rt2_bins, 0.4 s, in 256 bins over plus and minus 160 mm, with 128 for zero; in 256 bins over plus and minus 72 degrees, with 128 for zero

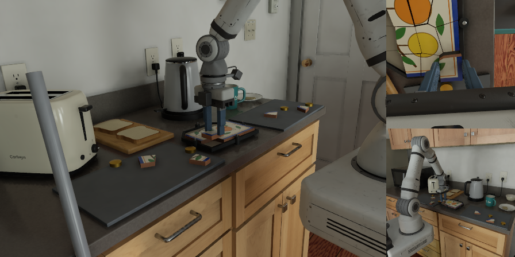R 476 139 58, 0 0 -100, -100 -5 0, 39. Base. Camera -167 722 351, 75 -59 -32, -63 -78 -4

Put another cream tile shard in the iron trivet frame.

0 128 128 124 128 128 128 179 128 128 128
